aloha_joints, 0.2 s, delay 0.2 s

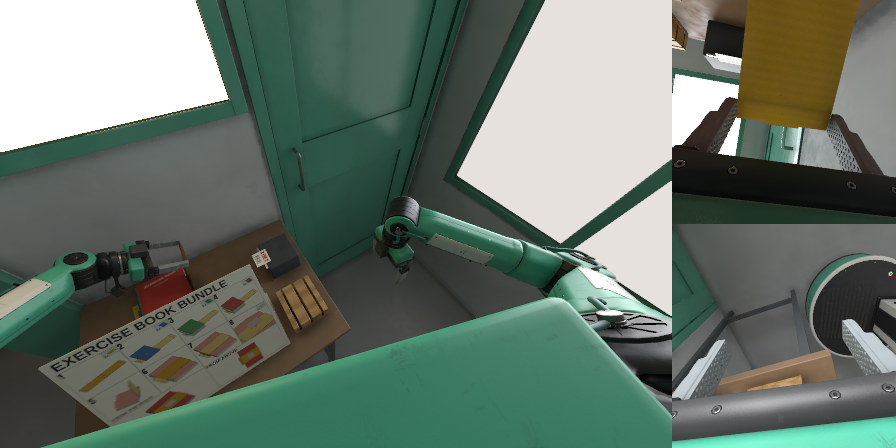R joints 29 51 -48 124 -124 100 -43, 429 -253 180, 0 0 -100, -98 -17 0, 110. L joints 43 63 -66 82 141 -43 89, 622 353 178, 37 -79 -50, 91 42 1, 89. Torso joints 822. Base. Head -15 50. Camera 128 -18 788, 61 -16 -77, -25 -97 0
[0.745, 1.103, -1.145, 1.425, 2.462, -0.758, 1.556, 0.81, 0.514, 0.886, -0.838, 2.166, -2.165, 1.740, -0.757, 1.00, 0.822, 0.000, 0.000, 0.000, -0.253, 0.881]

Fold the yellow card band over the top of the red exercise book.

[1.018, 1.013, -1.429, 1.471, 1.989, -0.704, 2.063, 0.75, 0.514, 0.886, -0.838, 2.167, -2.166, 1.741, -0.756, 1.00, 0.822, 0.000, 0.000, 0.000, -0.253, 0.881]
